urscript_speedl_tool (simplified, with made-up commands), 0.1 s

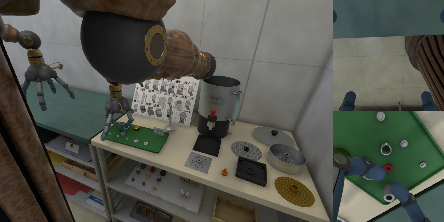R -247 506 777, 0 100 0, -95 0 31, 22, tips 0 -21 163, 145 0 158, 0 21 163, -146 0 157. L -613 359 805, 0 100 1, 94 0 34, 195, tips 0 110 179, 110 0 179, 0 -110 179, -110 0 179. Base. Camera 548, 1 46 89, 100 -2 0

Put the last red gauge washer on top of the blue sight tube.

right: speedl(in_tool([0.002, -0.003, 0.024, 0.00, 0.00, 0.00]), a=5)
right: rq_move(226)
right: set_thumb([0.000, 0.000, 0.000])
right: set_index([0.000, 0.000, 0.000])
right: set_middle([0.000, 0.000, 0.000])
right: set_ring([0.000, 0.000, 0.000])
left: speedl(in_tool([0.000, 0.000, 0.000, 0.00, 0.00, 0.00]), a=5)
left: rq_move(0)
left: set_thumb([0.000, 0.000, 0.000])
left: set_index([0.000, 0.000, 0.000])
left: set_middle([0.000, 0.000, 0.000])
left: set_ring([0.000, 0.000, 0.000])
set_base([0.000, 0.000, 0.00])
